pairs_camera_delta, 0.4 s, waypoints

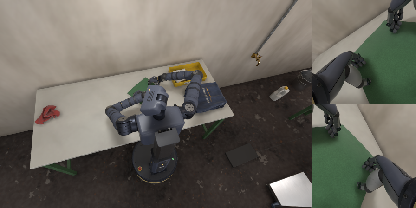R -36 -187 1666, -9 48 87, -89 -44 16, 50, tips 15 15 124, 21 79 125, 4 79 125, -13 79 122, -28 82 109. L -157 -62 1588, -7 47 88, 60 73 -34, 49, tips 15 -15 124, 21 -79 125, 4 -79 125, -13 -79 122, -28 -82 109. Base. Camera 2170, 5 -50 -87

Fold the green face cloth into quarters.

R: position x=-1 y=+3 z=+5 grip=+1 thumb thumb_x=+0 thumb_y=+0 thumb_z=+0 index index_x=+0 index_y=+0 index_z=+0 middle middle_x=+0 middle_y=+0 middle_z=+0 ring ring_x=+0 ring_y=+0 ring_z=+0 little little_x=+0 little_y=+0 little_z=+0 | L: position x=-1 y=+3 z=+6 grip=+1 thumb thumb_x=+0 thumb_y=+0 thumb_z=+0 index index_x=+0 index_y=+0 index_z=+0 middle middle_x=+0 middle_y=+0 middle_z=+0 ring ring_x=+0 ring_y=+0 ring_z=+0 little little_x=+0 little_y=+1 little_z=+0 | base forward=+0 left=+0 turn_left=+0.0
